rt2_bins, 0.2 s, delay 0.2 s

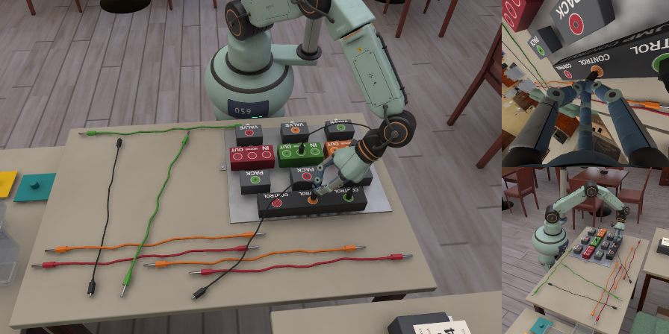R 478 201 105, 7 -58 -81, 77 55 -33, 0, tips 0 -6 148, 4 4 149, -7 5 149. Base. Camera 1077 28 884, -65 -1 -76, -3 100 1

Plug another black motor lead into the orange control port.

0 128 128 126 128 128 128 255 128 128 128 128 128 128 128 128 128 128 128 128
